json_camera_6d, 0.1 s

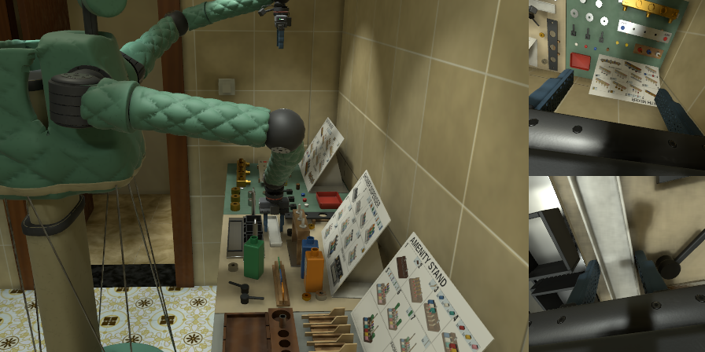R 36 201 1778, -1 94 35, 100 -1 6, 49. L 68 -570 1998, -1 94 35, -4 -35 94, 110. Base. Camera 835, 1 -94 -35
{"right": {"position": [0.036, 0.201, 1.778], "rotation": [-0.059, -0.353, 0.934, 0.998, -0.010, 0.059], "gripper": 0.049}, "left": {"position": [0.068, -0.570, 1.998], "rotation": [-0.999, 0.003, -0.044, -0.042, -0.352, 0.935], "gripper": 0.110}, "base": [0.000, 0.000, 0.000]}

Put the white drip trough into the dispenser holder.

{"right": {"position": [0.036, 0.203, 1.778], "rotation": [-0.058, -0.353, 0.934, 0.998, -0.009, 0.059], "gripper": 0.013}, "left": {"position": [0.068, -0.570, 1.998], "rotation": [-0.999, 0.004, -0.044, -0.042, -0.351, 0.936], "gripper": 0.110}, "base": [0.000, 0.000, 0.001]}
